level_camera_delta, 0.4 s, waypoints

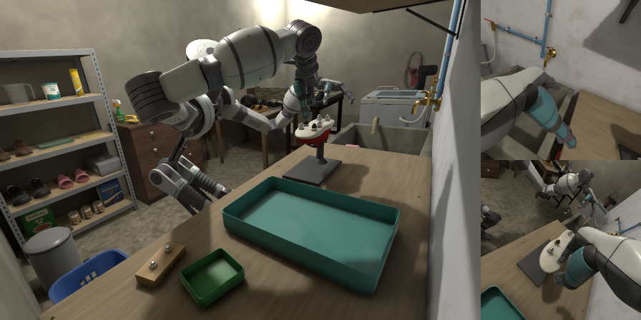R 215 186 860, 7 99 -10, 37 7 93, 14, tips 21 34 153, 23 83 155, 8 54 92. L 514 246 1363, 0 68 -73, -100 3 2, 119, tips 21 13 152, 30 -130 154, 6 -130 154. Camera 467, -3 37 93, 100 8 0

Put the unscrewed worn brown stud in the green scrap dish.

R505499507503551497501t500500500i500500500m500500500 L500500500
